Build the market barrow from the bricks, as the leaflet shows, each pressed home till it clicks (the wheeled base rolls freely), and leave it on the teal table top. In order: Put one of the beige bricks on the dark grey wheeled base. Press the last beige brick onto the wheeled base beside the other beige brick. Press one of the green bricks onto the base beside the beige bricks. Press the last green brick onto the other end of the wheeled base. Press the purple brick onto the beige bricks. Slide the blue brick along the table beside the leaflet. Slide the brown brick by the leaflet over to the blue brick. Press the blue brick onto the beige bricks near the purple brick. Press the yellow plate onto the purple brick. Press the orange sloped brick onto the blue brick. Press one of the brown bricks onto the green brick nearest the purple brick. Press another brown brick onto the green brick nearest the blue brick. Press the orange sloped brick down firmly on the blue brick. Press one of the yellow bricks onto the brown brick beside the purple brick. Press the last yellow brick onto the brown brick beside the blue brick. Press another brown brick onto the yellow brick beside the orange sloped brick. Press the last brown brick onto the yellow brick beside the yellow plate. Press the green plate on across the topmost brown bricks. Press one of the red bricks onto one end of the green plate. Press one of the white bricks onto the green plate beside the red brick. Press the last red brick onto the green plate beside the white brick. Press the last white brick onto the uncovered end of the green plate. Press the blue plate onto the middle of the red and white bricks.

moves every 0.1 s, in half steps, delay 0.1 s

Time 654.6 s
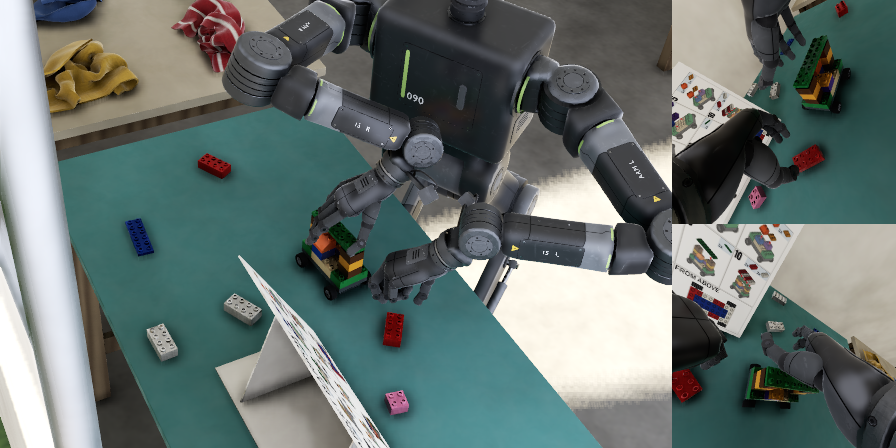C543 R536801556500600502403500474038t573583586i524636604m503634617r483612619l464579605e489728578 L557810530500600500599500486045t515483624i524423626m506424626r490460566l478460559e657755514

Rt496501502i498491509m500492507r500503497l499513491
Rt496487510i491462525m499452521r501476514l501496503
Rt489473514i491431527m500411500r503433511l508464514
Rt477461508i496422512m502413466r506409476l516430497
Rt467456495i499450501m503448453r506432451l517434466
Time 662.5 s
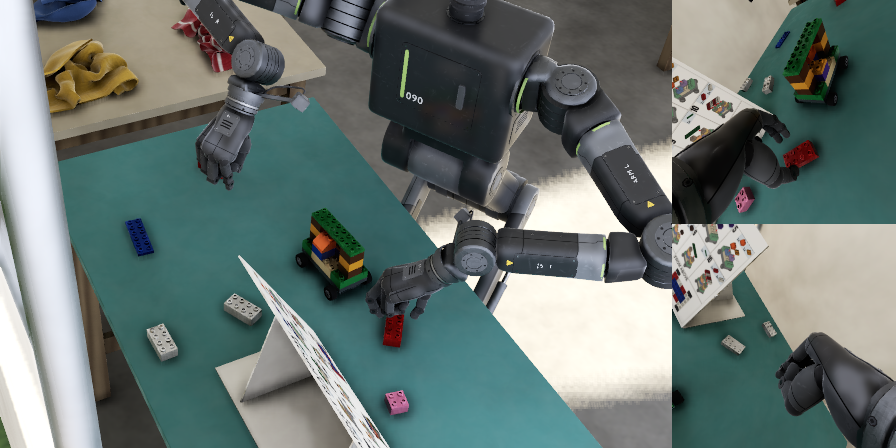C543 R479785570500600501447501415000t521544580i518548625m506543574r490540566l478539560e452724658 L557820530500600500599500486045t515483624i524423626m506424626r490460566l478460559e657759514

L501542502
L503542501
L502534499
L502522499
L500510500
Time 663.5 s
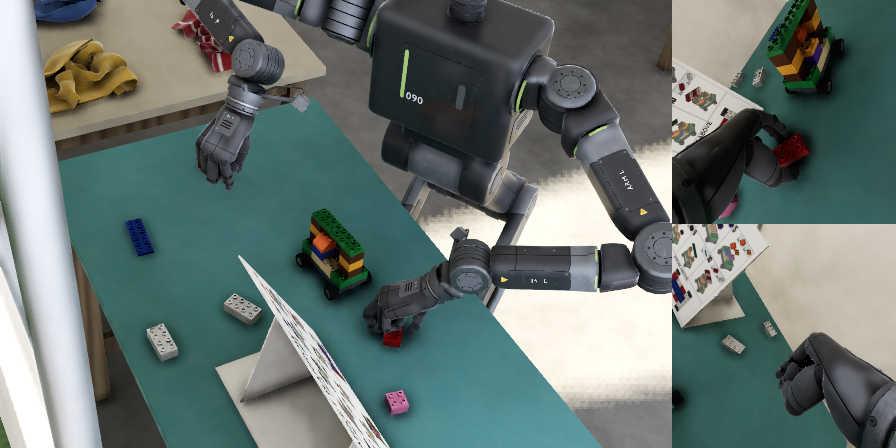C543 R479785570500600501447501415000t521544580i518548625m506543574r490540566l478539560e452724658 L557830530500600500599500485043t515483625i524424626m506424626r490460566l478460559e655764515

Lt500495500i500506500m500506500
Lt500496500i500506500m500506500
Lt500495500i500506500m500506500
Lt500500499m500503500
Lt500492498i499504499m500503498
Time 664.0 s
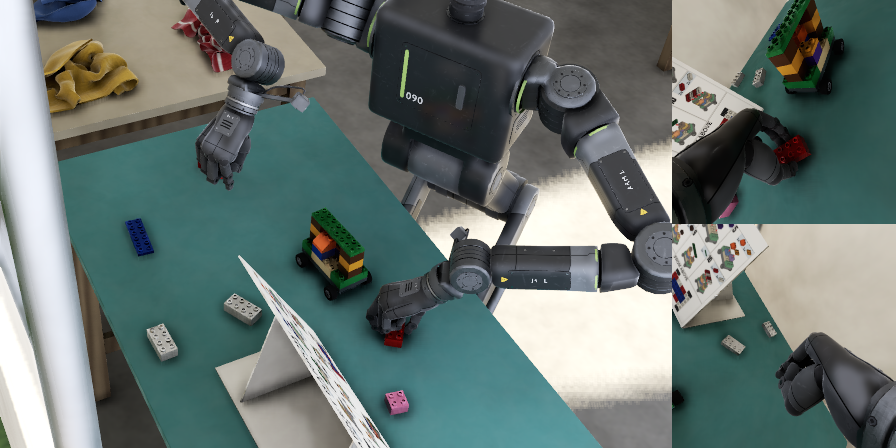C543 R479785570500600501447501415000t521544580i518548625m506543574r490540566l478539560e452724658 L557830530500600500599500485029t515477625i524433626m506433626r490460566l478460559e655764515

Lt501483496i499506498m500506497r500500497l500500498
Lt502477494i499509497m500508496l501500497
L500494500t502479495i499509497m500509497r500500497
L500476500i498511497m500510497r500500497l501499498
L500452500r500500497l500500498
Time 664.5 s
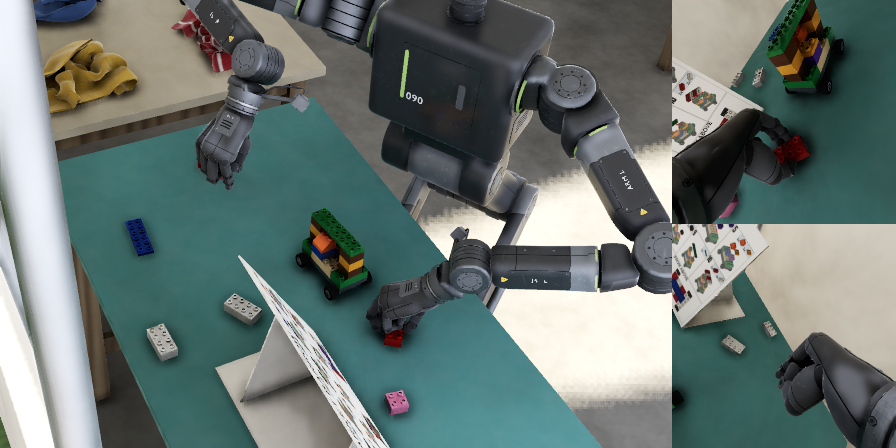C543 R479785570500600501447501415000t521544580i518548625m506543574r490540566l478539560e452724658 L557830530500600500599500485026t515475624i524434626m506434625r490460563l479460557e655764515

L499418503m499510496r500500497l500500498
L496394506500502500500e499450489
L488384517499508498500t502479494r500499497l500499498
L479388530499516498500
L464404550500526500500
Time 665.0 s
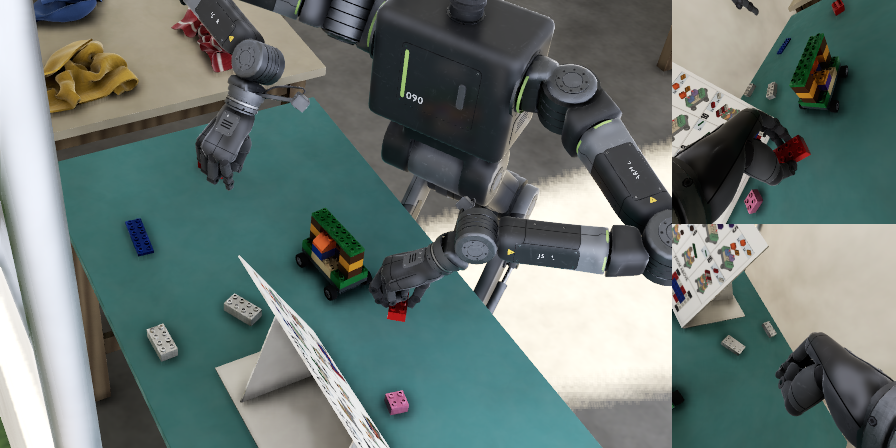C543 R479785570500600501447501415000t521544580i518548625m506543574r490540566l478539560e452723658 L556810532500600500599500483026t515475624i523434626m506434625r491460559l479460554e656755513

L451422565500534500500r499499499l500499498
L445448575502540499500
L443468576502542499500
L442484579500542500500r500499499e400498486
L442492579500540500500e395498493
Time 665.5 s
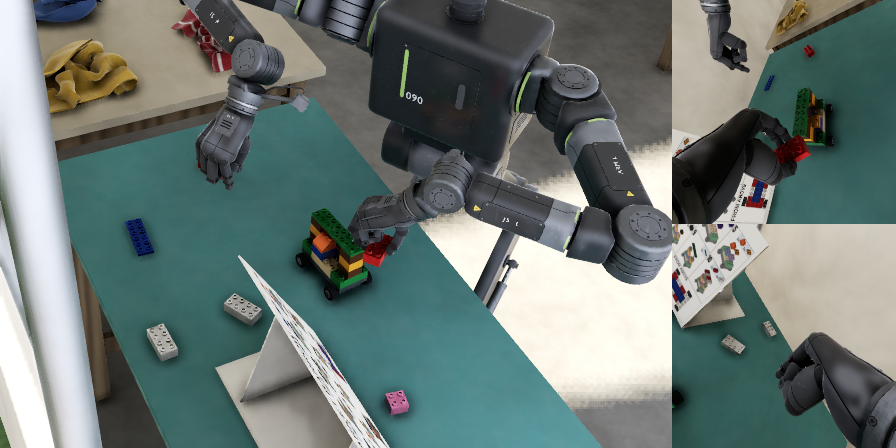C543 R479785570500600501447501415000t521544580i518548625m506543574r490540566l478539560e452723658 L544793547501600500590499456026t515475624i523434626m506434625r490458557l478458551e637750507

L442498579500540500500e394502500
L443500580501540502500e393504507
L447500574501538502500
L452498567501536502500
L462498556501530502500
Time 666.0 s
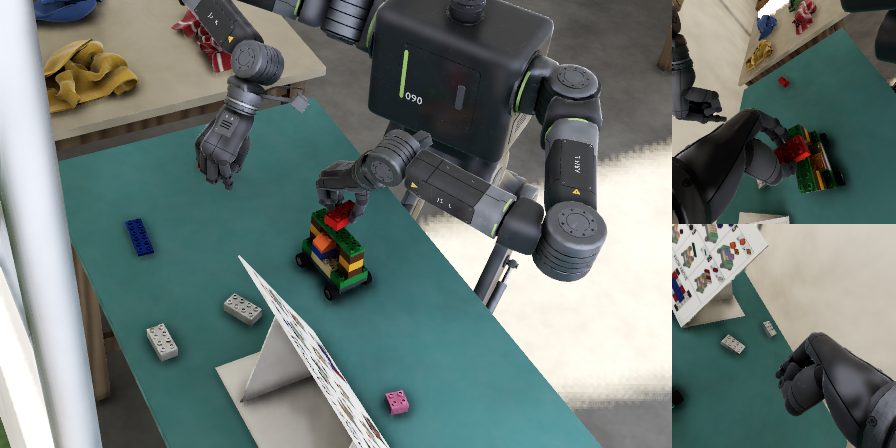C543 R479785570500600501447501415000t521544580i518548625m506543574r490540566l478539560e452724658 L529793567501600499569499428026t515475624i523434626m506434625r490458556l478458551e610750508

R504498500 L471498545500522500500
L485498525500512500500
hold
hold
hold
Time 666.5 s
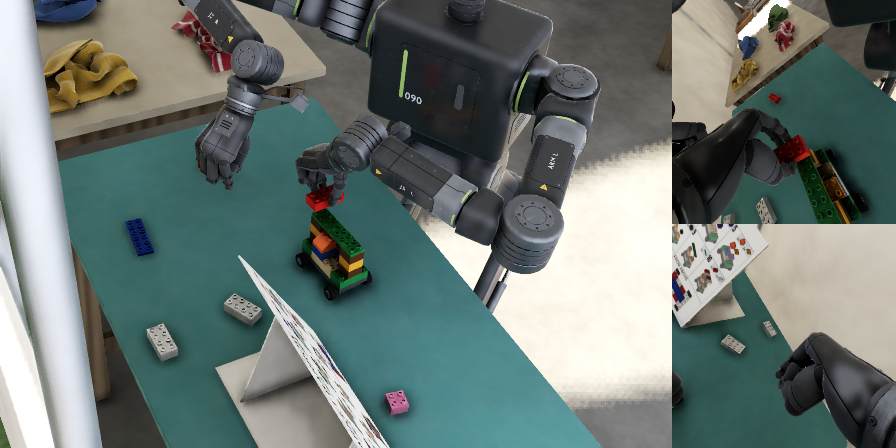C543 R479785570500600501447501415000t521544580i518548625m506543574r490540566l478539560e452724658 L523793576501600499556499417026t515475624i523434626m506434625r490458556l478458551e598751512

hold
L501514502
L502530504
L502536504
L503528501
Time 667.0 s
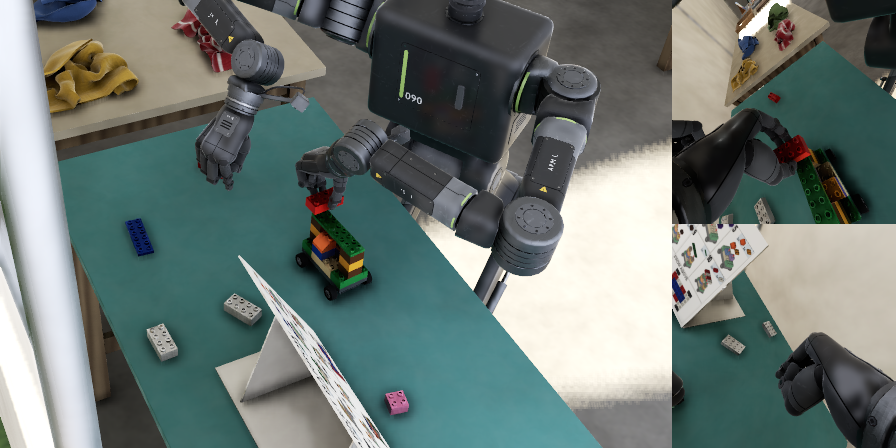C543 R479785570500600501447501415000t521544580i518548625m506543574r490540566l478539560e452724658 L523796576501600500556499417026t515475624i523434626m506434625r490458556l478458551e598753512

L503520501
L503514501
L503510501
L503508501
L504512498
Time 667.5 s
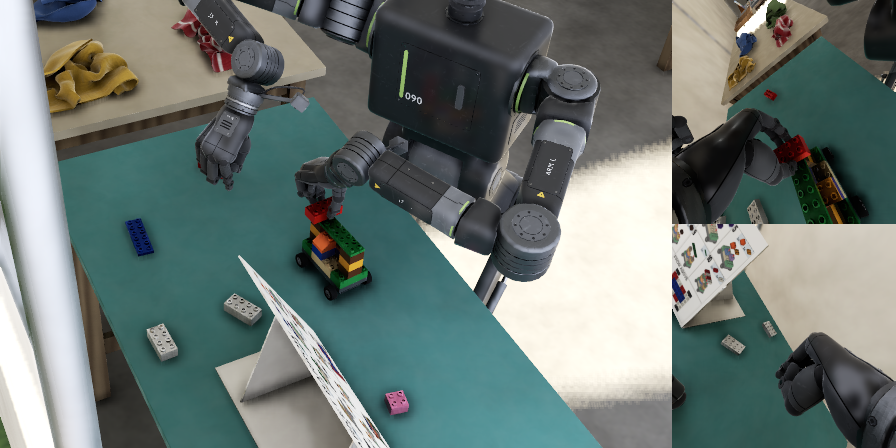C543 R479785570500600501447501415000t521544580i518548625m506543574r490540566l478539560e452724658 L523801576500600500556500417026t515475624i523434626m506434625r490458556l478458551e598756512

L504514498
L505514497
L504510498
hold
hold
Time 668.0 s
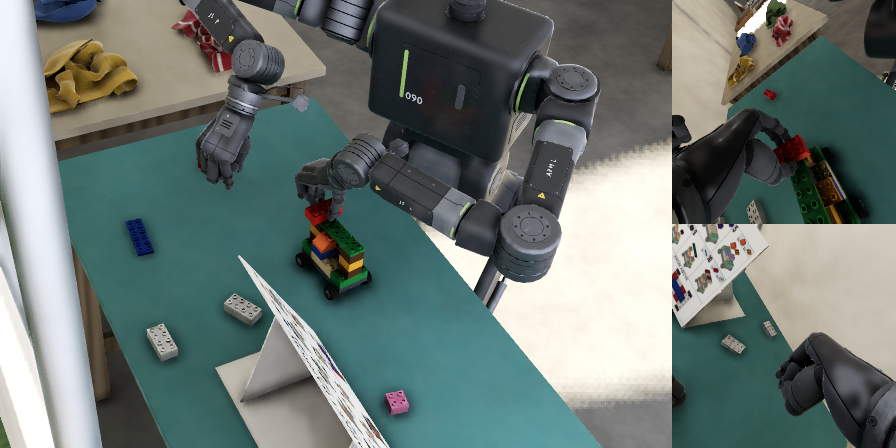C543 R479785570500600501447501415000t521544580i518548625m506543574r490540566l478539560e452724658 L523802576500600500556500417026t515475624i523434626m506434625r490458556l478458551e599757512

hold
hold
Rt500500502i499503501m500500501
Rt499498518i499517504m500501512 Lm500508498r500499500
Rt497481538i501531504m499514534
Rt495458540i502547500m499537546l501500500
